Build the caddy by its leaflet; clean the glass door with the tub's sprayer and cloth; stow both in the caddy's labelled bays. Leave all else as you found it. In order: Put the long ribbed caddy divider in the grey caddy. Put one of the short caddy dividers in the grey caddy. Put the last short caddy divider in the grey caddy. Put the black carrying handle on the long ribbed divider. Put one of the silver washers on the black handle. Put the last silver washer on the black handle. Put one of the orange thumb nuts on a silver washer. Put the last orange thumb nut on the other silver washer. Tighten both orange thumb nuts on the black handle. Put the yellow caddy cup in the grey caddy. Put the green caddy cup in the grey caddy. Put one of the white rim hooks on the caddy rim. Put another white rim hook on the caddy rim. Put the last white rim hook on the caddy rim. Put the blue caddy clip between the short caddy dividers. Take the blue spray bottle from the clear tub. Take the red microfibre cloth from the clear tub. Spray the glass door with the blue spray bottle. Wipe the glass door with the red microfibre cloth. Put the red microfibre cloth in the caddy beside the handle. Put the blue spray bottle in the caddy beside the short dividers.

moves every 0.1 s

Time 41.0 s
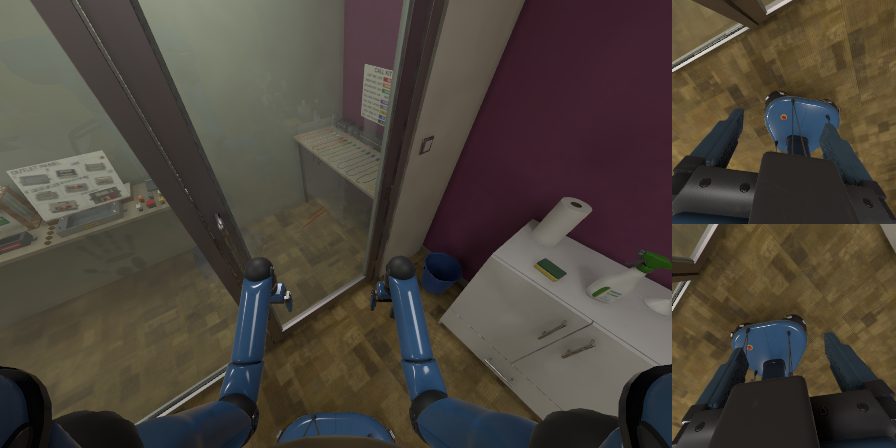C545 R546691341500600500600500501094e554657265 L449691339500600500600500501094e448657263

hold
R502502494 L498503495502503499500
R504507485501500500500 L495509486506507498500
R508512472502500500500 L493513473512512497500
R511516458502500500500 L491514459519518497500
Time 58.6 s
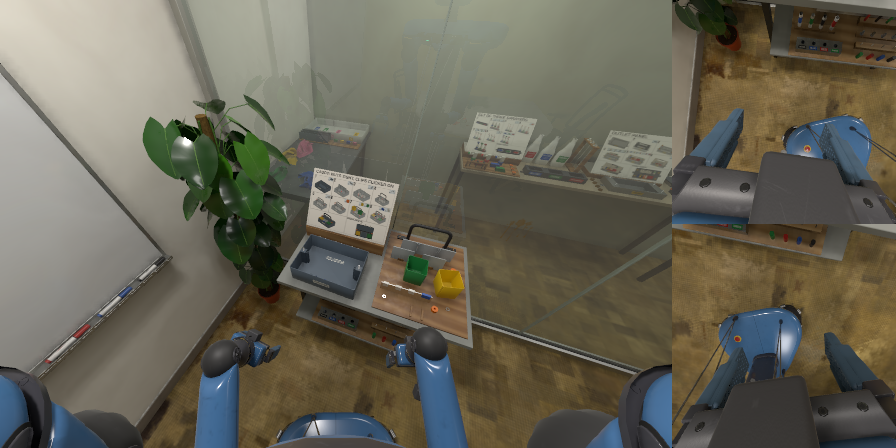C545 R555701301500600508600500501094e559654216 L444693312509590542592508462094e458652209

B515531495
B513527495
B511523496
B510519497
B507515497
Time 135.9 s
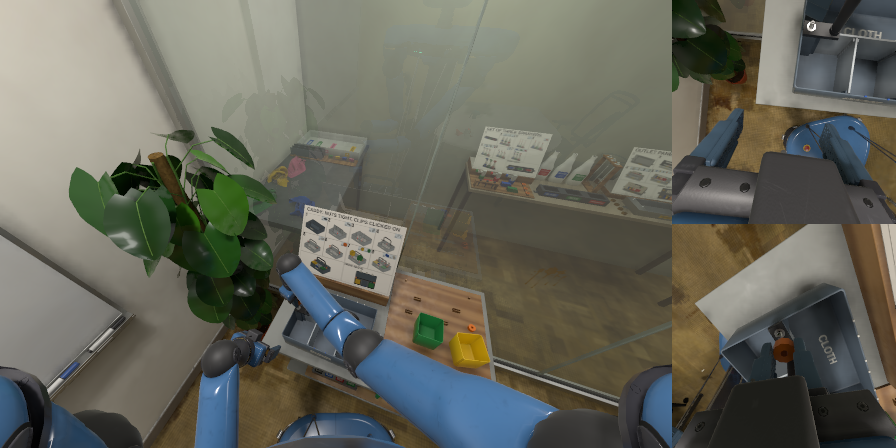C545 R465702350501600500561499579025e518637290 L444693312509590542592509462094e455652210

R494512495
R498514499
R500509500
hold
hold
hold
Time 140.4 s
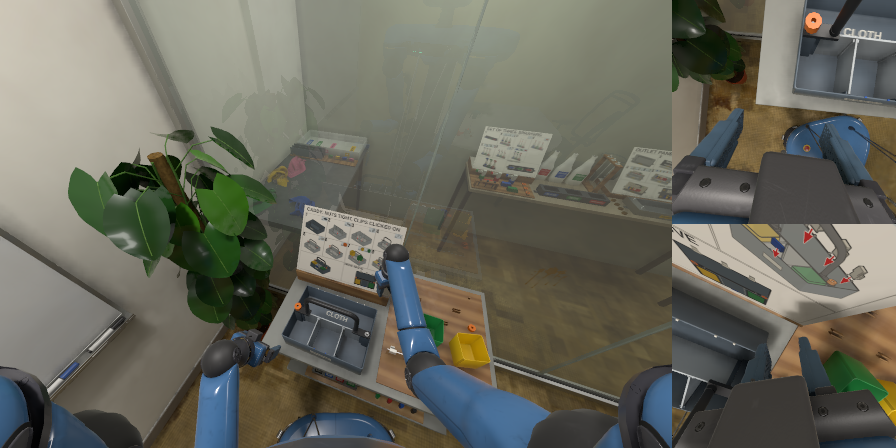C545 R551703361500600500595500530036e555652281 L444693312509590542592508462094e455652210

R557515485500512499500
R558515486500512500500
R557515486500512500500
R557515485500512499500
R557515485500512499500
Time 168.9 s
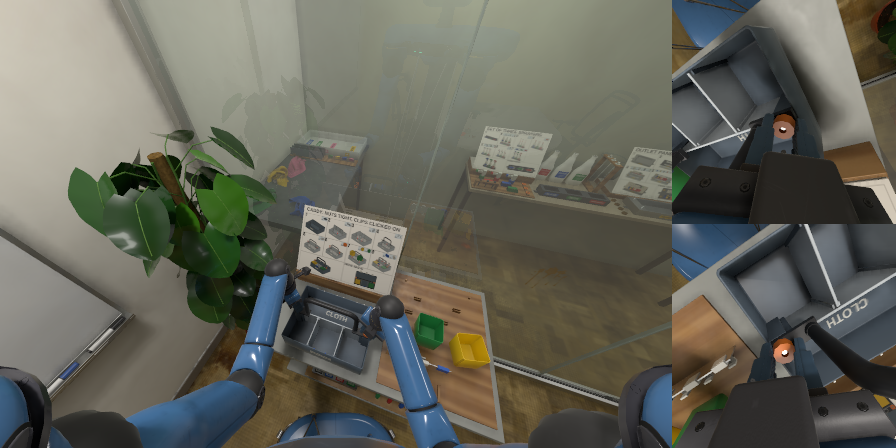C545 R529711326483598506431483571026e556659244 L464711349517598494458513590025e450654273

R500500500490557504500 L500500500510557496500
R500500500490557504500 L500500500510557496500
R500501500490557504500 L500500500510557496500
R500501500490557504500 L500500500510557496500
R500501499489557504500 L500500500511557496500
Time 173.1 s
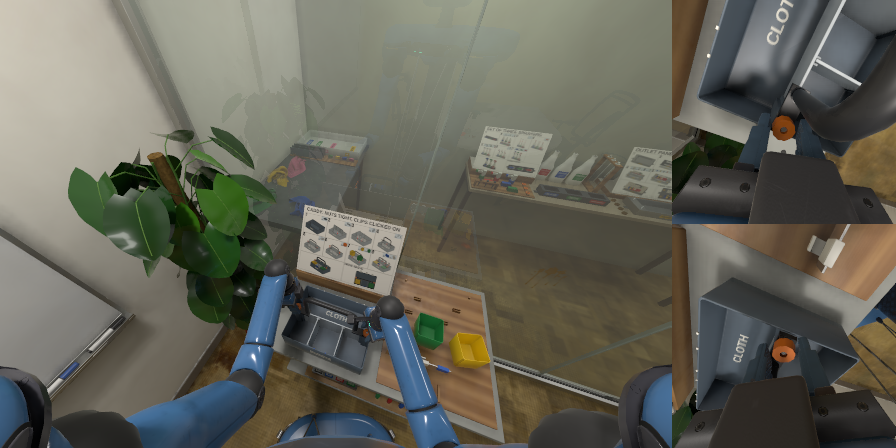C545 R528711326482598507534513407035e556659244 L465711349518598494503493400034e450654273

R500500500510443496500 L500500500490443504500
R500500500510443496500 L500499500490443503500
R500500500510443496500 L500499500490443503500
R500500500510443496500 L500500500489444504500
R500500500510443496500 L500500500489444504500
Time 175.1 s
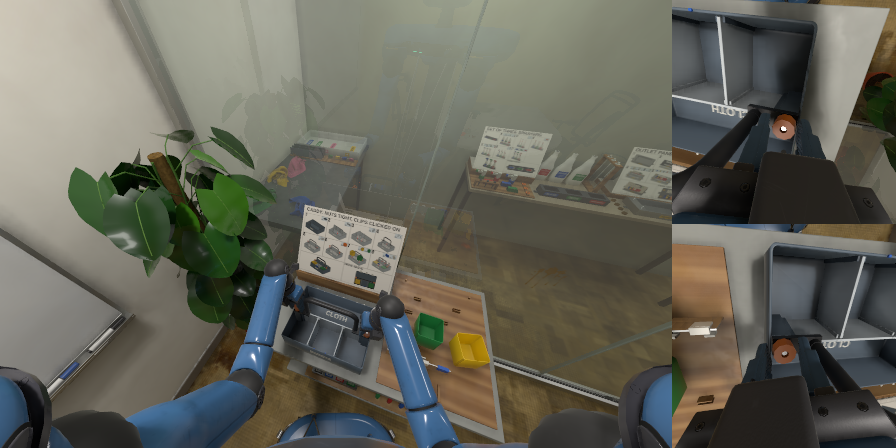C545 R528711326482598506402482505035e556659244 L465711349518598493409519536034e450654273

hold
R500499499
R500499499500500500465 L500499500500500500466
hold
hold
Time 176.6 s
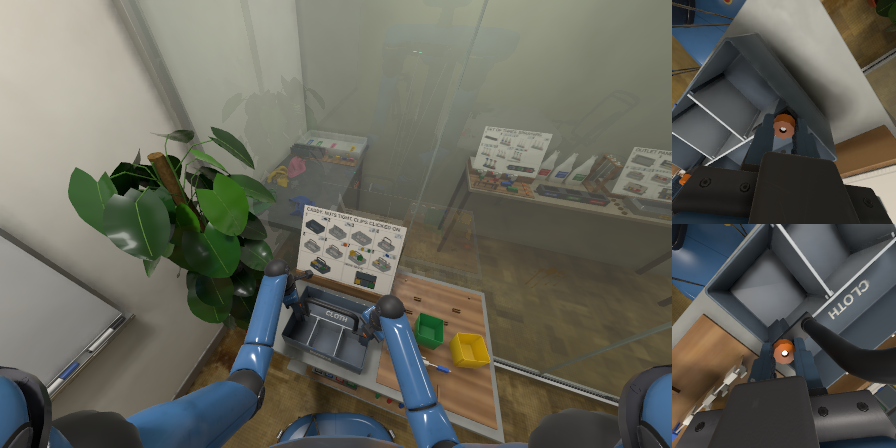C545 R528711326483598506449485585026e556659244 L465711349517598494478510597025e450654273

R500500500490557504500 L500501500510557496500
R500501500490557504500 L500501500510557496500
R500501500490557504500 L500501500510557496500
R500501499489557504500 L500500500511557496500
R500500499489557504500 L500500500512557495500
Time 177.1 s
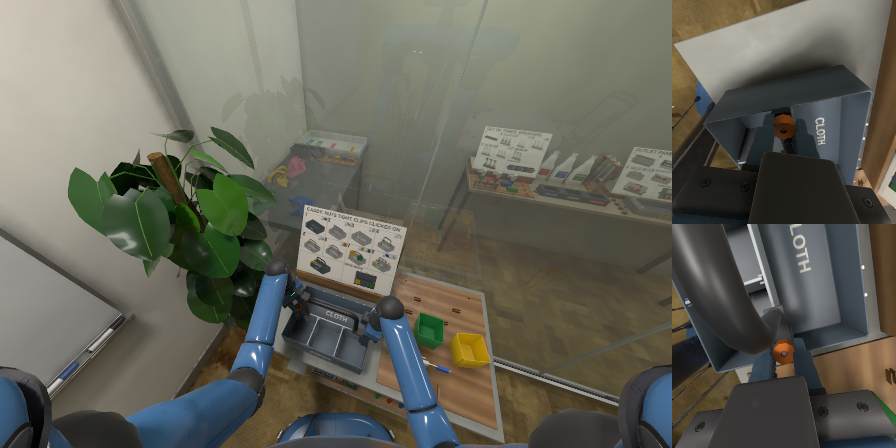C545 R528711326483598507552503585025e556659244 L464711349517598492576492565024e450654273

R500500499489557504500 L501500500512557495500
R500500499488557505500 L500500500511557495500
R500500499488557506500 L501500500510557494500
R500500499489557506500 L501500500510557494500
R499500499489557506500 L501500500510557494500
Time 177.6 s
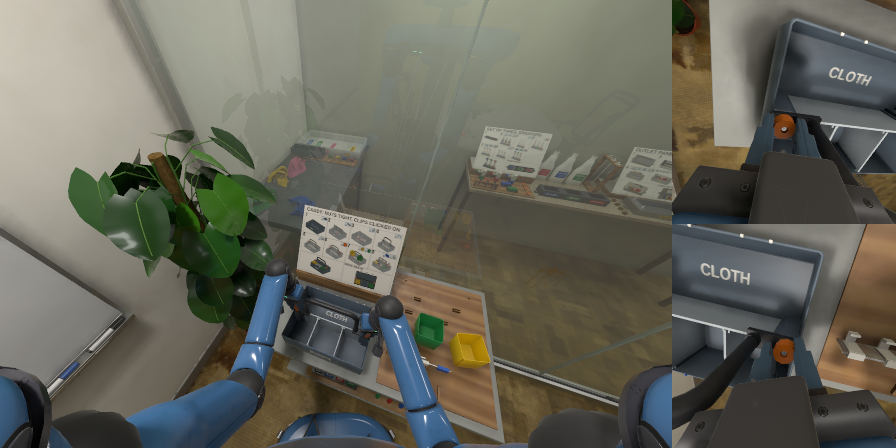C545 R529711326484598507598517492025e556659244 L464711349517598493590482461025e450654273

R499500499489557506500 L501500500510557495500
R499500499490557506500 L501500500510557495500
R499500499490557505500 L501500500510557495500
R499500499490557505500 L501500500510557495500
R499501499490557505500 L501501500510557496500
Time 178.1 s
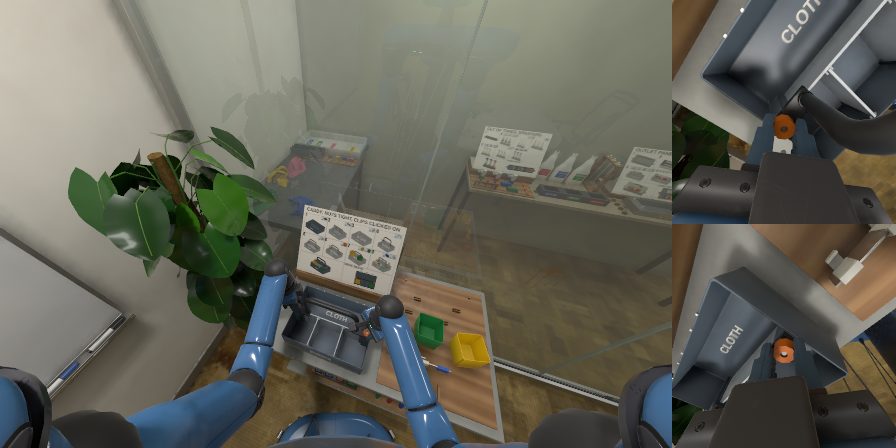C545 R529711326483598506537512408025e556659244 L464711349518598493506492400024e450654273

R499501499490557505500 L501501500511557496500
R499501499490557504500 L501501500511557496500
R499501499489557504500 L501500500511557495500
R499501499489557505500 L501500500511558495500
R499500499489555505500 L501500500511556495500
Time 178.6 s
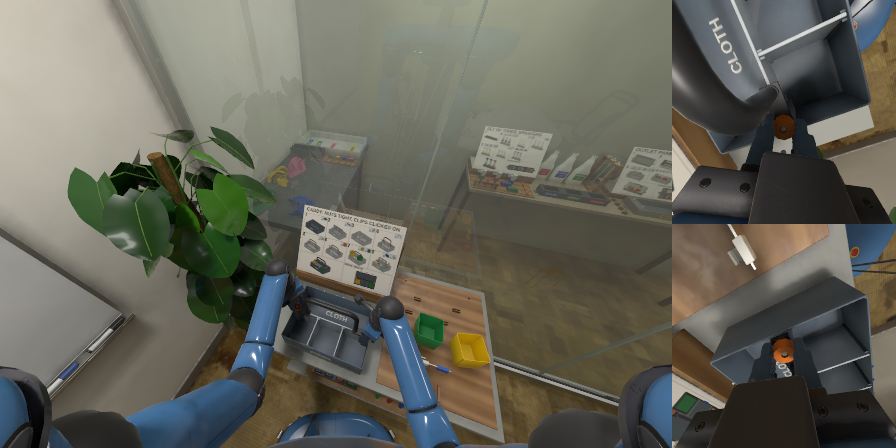C545 R529711326483598507435494424025e556659243 L464711349516598492415510449025e450654273

R499500500492538503500 L501500500508538496500
R499500500496515502500
L501500500501503498500
hold
hold
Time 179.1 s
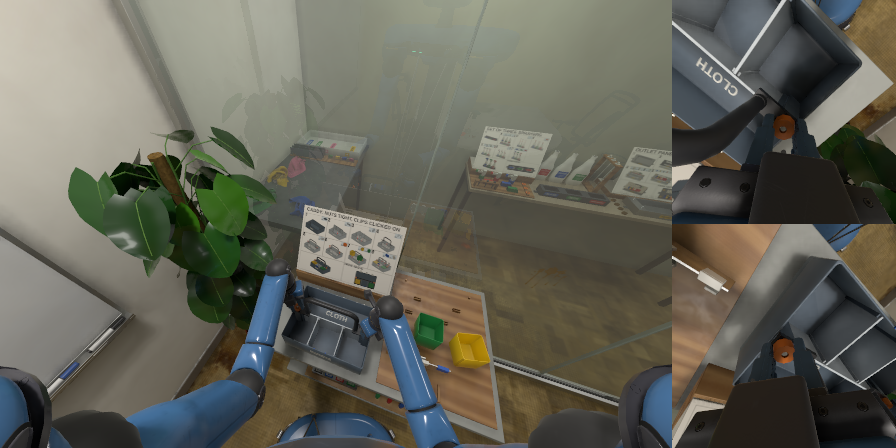C545 R529711326484598507414489451025e556659244 L464711349516599493403514481025e450654273

R499500500499500502510 L501500500500500498510
L501500500500500498509
hold
hold
hold
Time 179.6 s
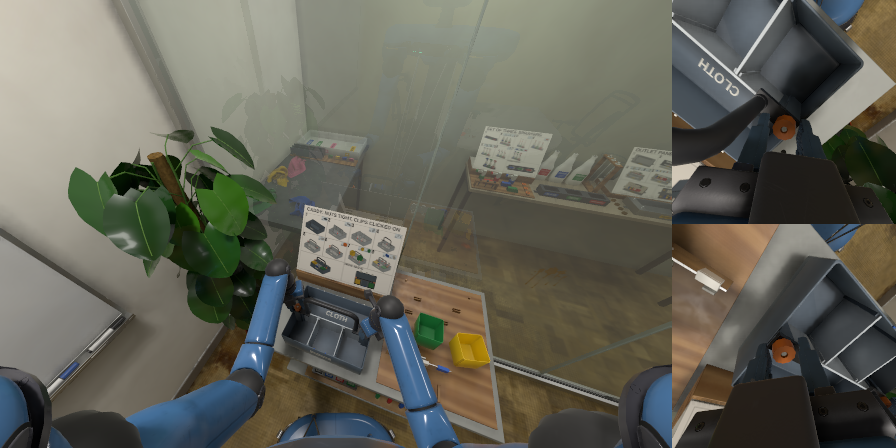C545 R528711326482598506414488451035e556659244 L465711349517598493403516481035e450654273

hold
R500499499500498500500 L499500500500498499500
R500499499503482499500 L500500500497481501500
R500500500508460497500 L500500499493460503500
R500500500510449497500 L500499500491449503500
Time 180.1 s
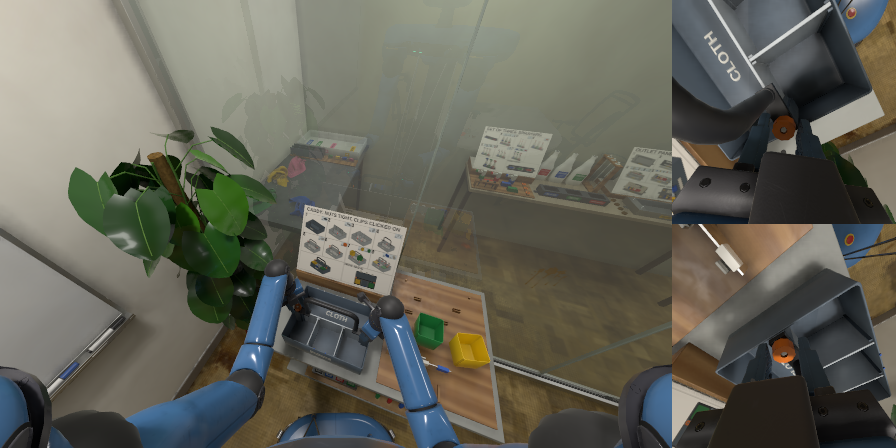C545 R528711326482598507440494420035e556659244 L465711349518598494418511444034e450654273

R500500500509446497500 L500499500490446503500
R500500500509446496500 L500500500490446504500
R500500500510446496500 L500500500490446504500
R500499500510446497500 L500500500490446504500
R500499500510446497500 L500500500490446504500
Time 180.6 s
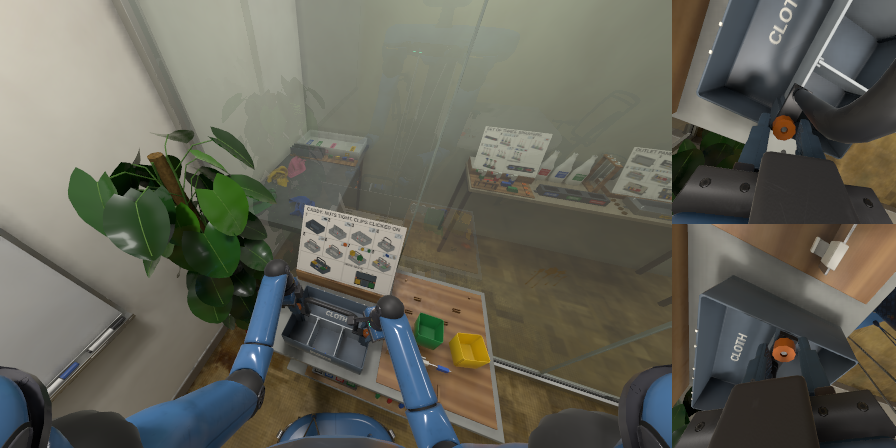C545 R528711326482598506537513408035e556659244 L465711349518598493506492401034e450654273

R500500500510447496500 L500499500491447504500
R500500499510446496500 L500499500491446504500
R500500499509446497500 L500500499490446503500
R500500500509446497500 L500500499490446503500
R500500501510446496500 L500500500490446504500
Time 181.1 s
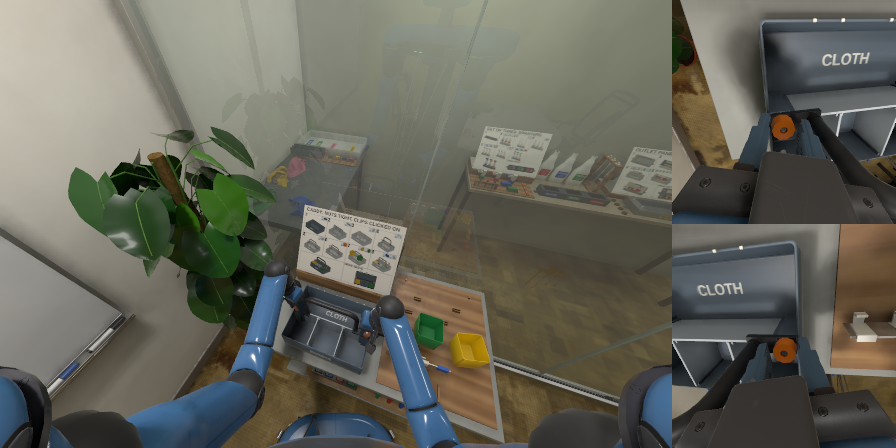C545 R528711326482598506597519487035e556659244 L465711349518598494588481457034e450654273

R500500500510446496500 L500500500490446504500
R500500500510446496500 L500500500491446503500
R500499500510446497500 L500500500491446503500
R500499499510447497500 L500499500490447503500
R500500499510446496500 L500499500490446504500
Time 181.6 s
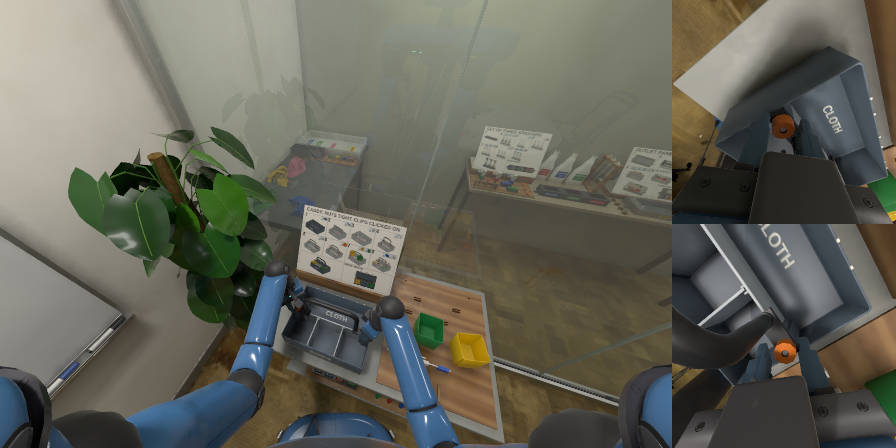C545 R528711326482598507561506579035e556659244 L465711349518598494582489556034e450654273

R500500500510446496500 L500500500490446504500
R500500500509446496500 L500500500490446503500
R500500500509446496500 L500500500491446503500
R500500500510448497500 L500500499491448504500
R500499500507465498500 L500500499494465503500
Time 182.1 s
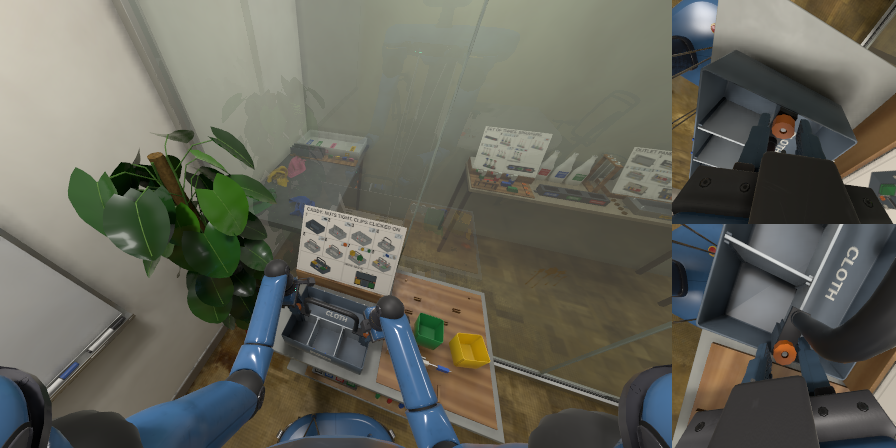C545 R528711326482598506468488594035e556659244 L465711349518598494499507600034e450654273

R501499500503486499500 L500499500498486501500
R500500500
hold
R500500500500501500465 L500500500500501500466
hold
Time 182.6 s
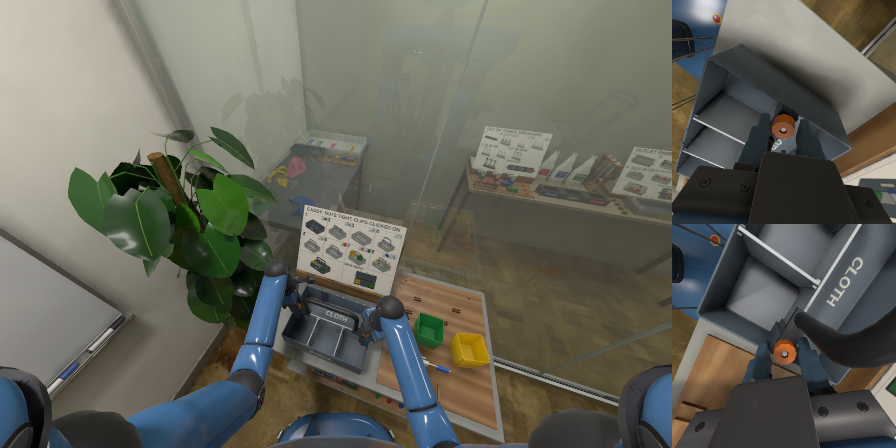C545 R528711326482598507463487592035e556659244 L465711349518598494493507600034e450654273

hold
hold
hold
hold
R500500500499501500500 L500499500500501500500
R500500500496518501500 L500499500503518498500
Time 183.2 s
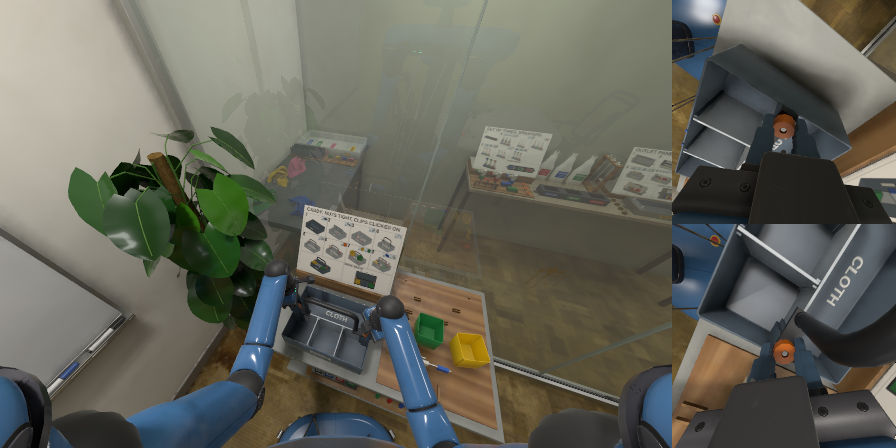C545 R528711326482598506463488592026e556659244 L465711349517598494494507600025e450654273

R500500500493540503500 L500500500507540497500
R500500500491551503500 L500500500509551497500
R500500499490554503500 L500499500510554497500
R500500499490554504500 L500500500510554496500
R500500499490554504500 L500500500511554495500
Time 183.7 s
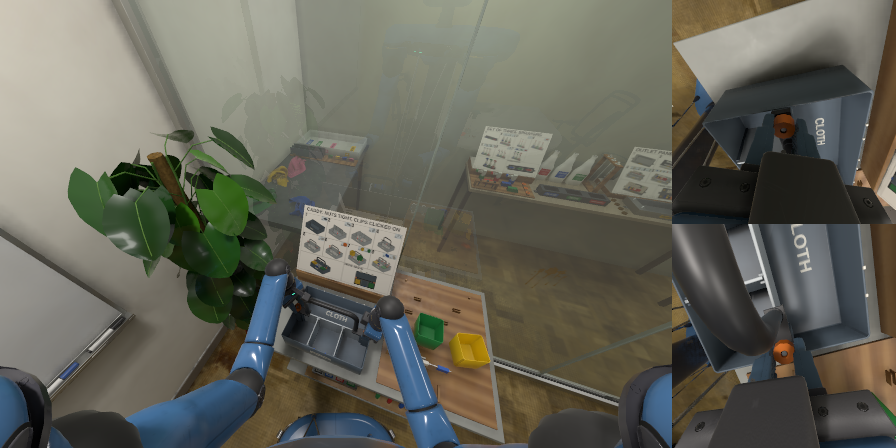C545 R528711326482598507550503586025e556659244 L464711349517598492575492566025e450654273

R500500499489554504500 L500500501511554495500
R500500499489554504500 L500500501511554495500
R500500499489554505500 L501500501511554495500
R500500499489554505500 L501500501511554495500
R499500499489554506500 L501500500510554495500
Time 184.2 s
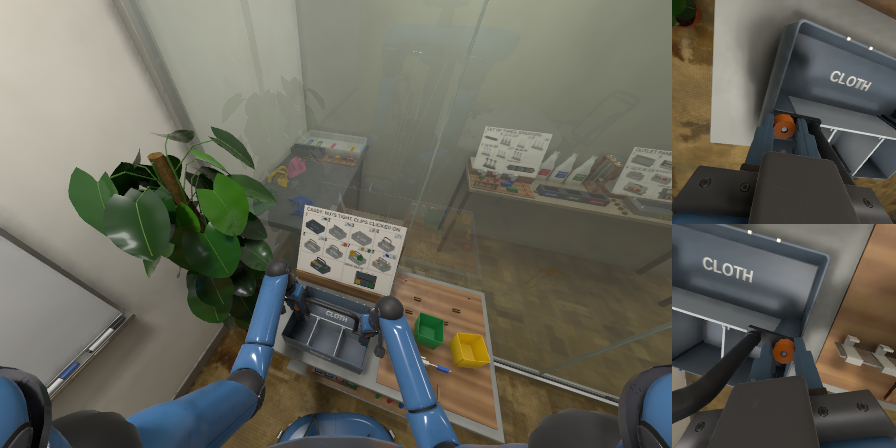C545 R529711326484598507599516500025e556659244 L464711349516598493593483468025e450654273

R499501499490554506500 L501500500509554495500
R499501499490554506500 L501500500509554494500
R499501499490554505500 L501500500509554494500
R499501499490554505500 L501500500510554495500
R499501500490555505500 L501501500509554496500
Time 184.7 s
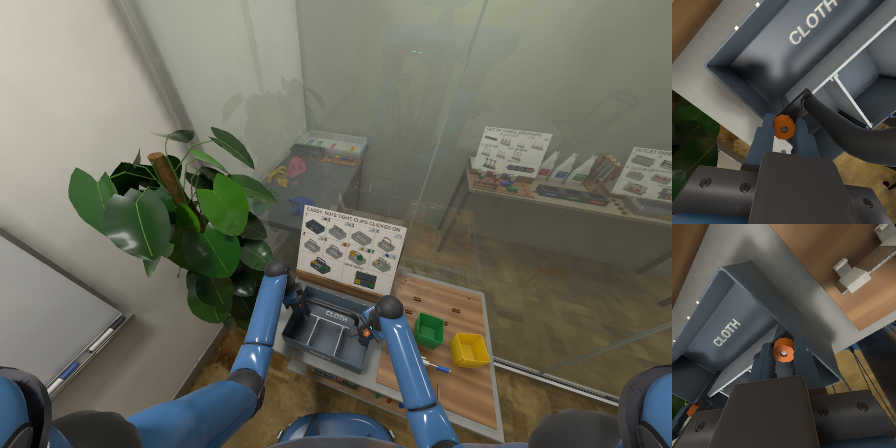C545 R528711326483598506549514414025e556659244 L465711349518598494519491402025e450654273

R500501500490556505500 L500501500509555496500
R500501500490555504500 L500501500510555496500
R500501500491555504500 L501501500510555496500
R501501499491555504500 L501500500510555497500
R501501499490555504500 L501500500511555496500
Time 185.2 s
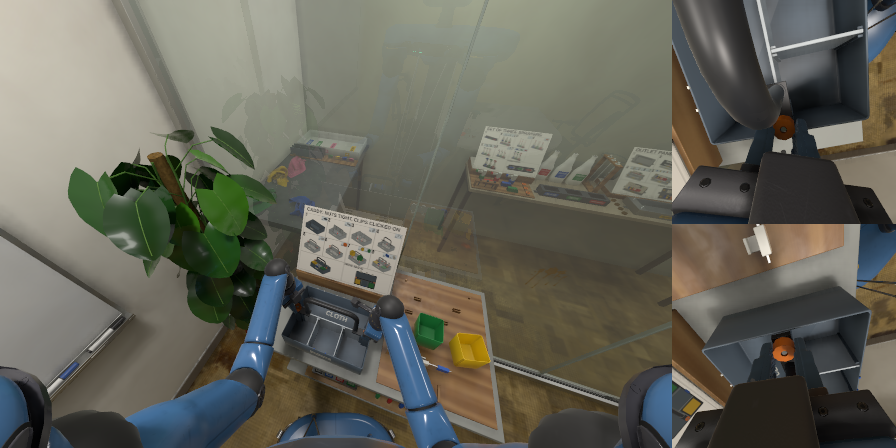C545 R528711326482598507451497413026e556659244 L465711349517598492427508432026e450654273

R500501499490554503500 L500500500511554495500
R499501499493536502500 L500500500508537497500
R499501499496515502500 L500501501503515498500
L501501500
R499501499499501501500 L501501500501501499500
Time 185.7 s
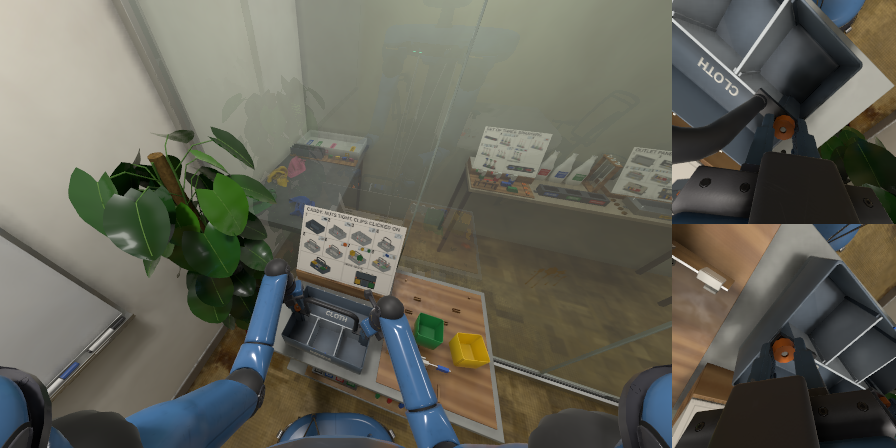C545 R528711326483598507414489450026e556659244 L464711349517598493403515480025e450654274

hold
R500500500500500500500 L500500500500500500500
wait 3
R500500500500500500510 L500500500500500500511
hold
hold
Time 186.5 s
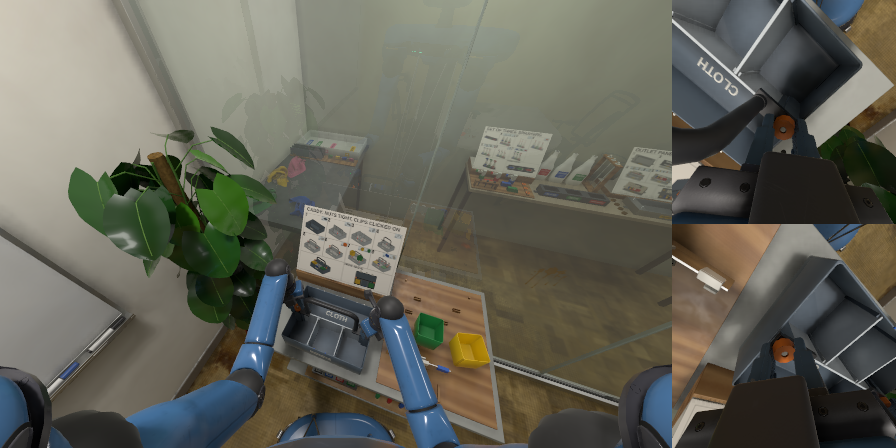C545 R528711326483598507414489450026e556659244 L464711349517598493403515480025e450654273

hold
hold
hold
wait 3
R501494499499500501500 L499494500500500499500
R502484498 L498485501
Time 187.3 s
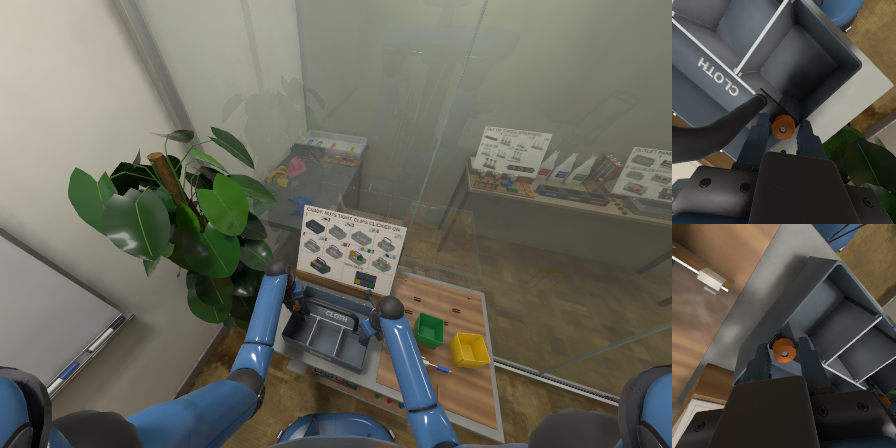C545 R529710326482598507414488451036e556659244 L464710349517598493403516480036e450654273

R505480498 L497480501501499500500
R507481498500498499500 L496480499500497500500
R514487497501490498500 L495486494499490501500
R524495497503480497500 L495494488498480502500
R533500496504474496500 L494500482497473502500
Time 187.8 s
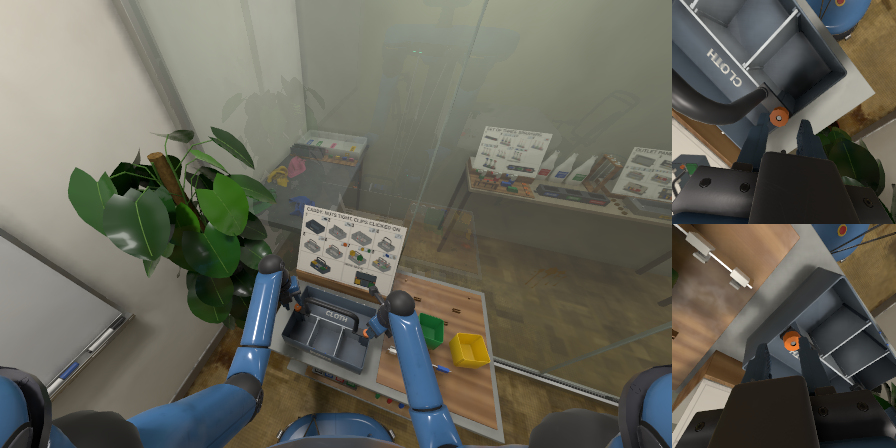C545 R536702325484598506423491437036e556659243 L462702346517598495408514464036e449655270

R538501495505470496500 L493501479497469502500
R529501496504476497500 L495500484497476502500
R513500498502489498500 L498500492
L499500499500498500500
L499500501500500500500
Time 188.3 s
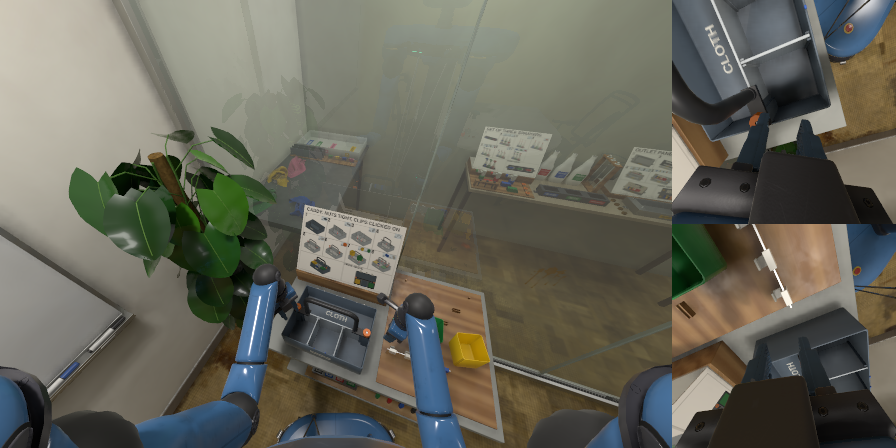C545 R547703323486599507446498416036e556659241 L460702340516599497424511436036e448657263

L500500501
hold
hold
L501500499
R500500500
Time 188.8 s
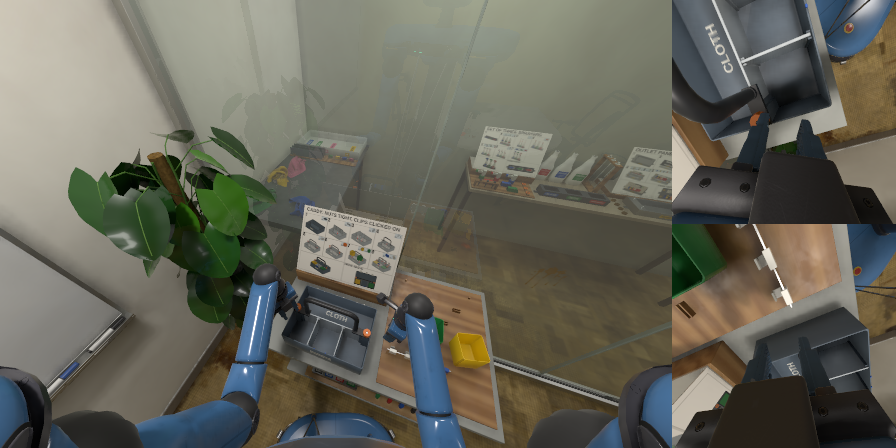C545 R547703323486599507446498416036e556659241 L460703340516599497424511436036e448657263

hold
hold
R517500498502486498540 L496499491499486501500
R535501496505472496540 L493499481497472502500
R541501495506468495540 L493500477496467503500
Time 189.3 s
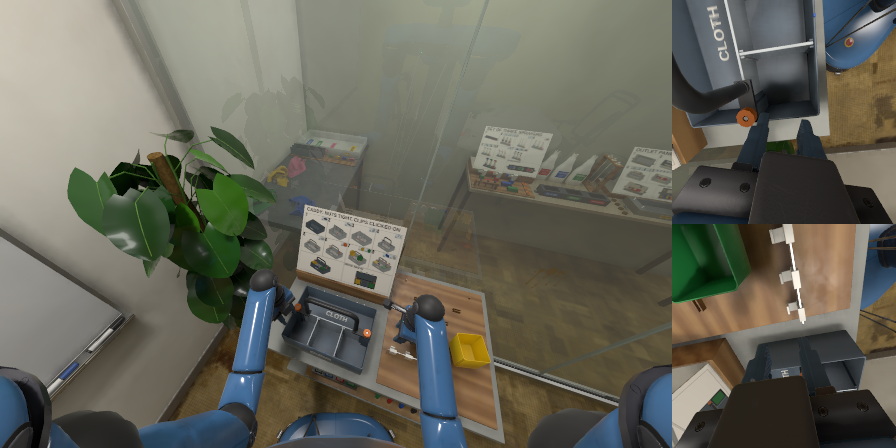C545 R557703322488599508470504405036e555659239 L458703335515599498444507418036e448658258

R540501494505468495540 L493500477497467503500
R540501495505467494540 L492501477497467503500
R540501496504467494540 L492501478496467502500
R540502496503467494532 L493501479496467502500
R541502496503467494500 L492501478497468502500
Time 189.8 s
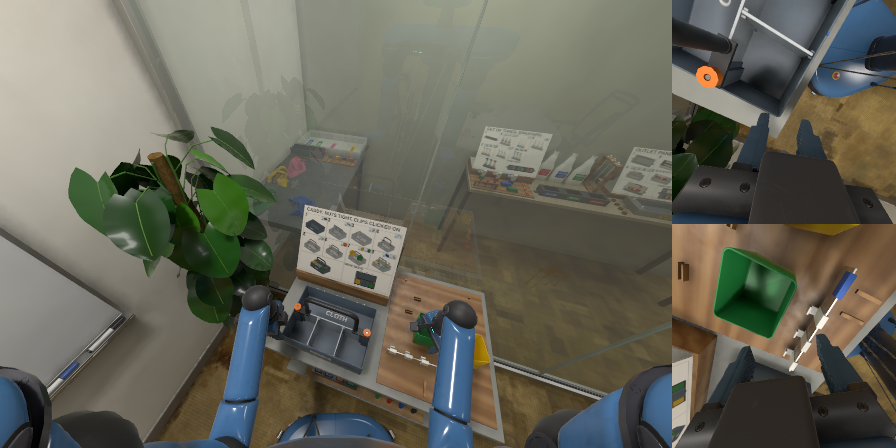C545 R579704320492599510532512406081e554659241 L454703323510599500503500400036e448659245

R541502495502467494500 L492501478498467502500
R541502494501467494500 L493501478498467502500
R542502494501467494500 L493501478499467501500
R541502495501467494500 L492502478499467501500
R541502496501467494500 L492502478499467501500
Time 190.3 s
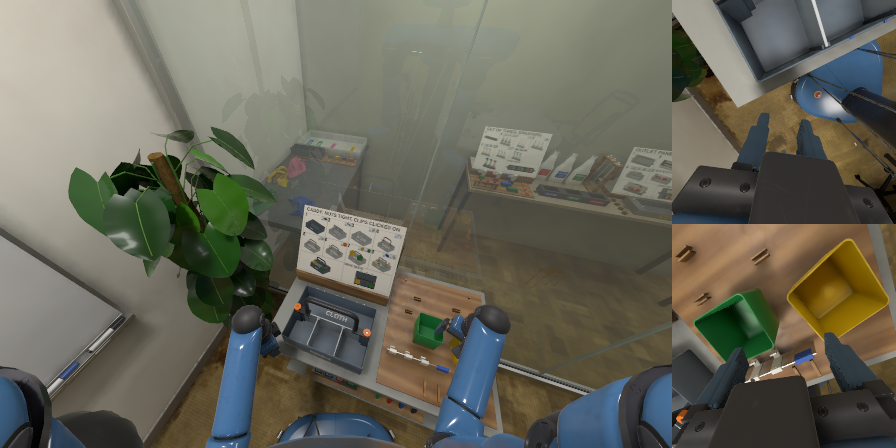C545 R601705318496600509582508444094e557659247 L450704311507600503562498422036e448658231

R540502495501468494500 L492502479499467501500
R537502495501471494500 L492502479499467501500
R532501496501475494500 L492502479500467501500
R523501497500481496500 L492501478500467501500
R514500498500488497500 L492501478499468501500
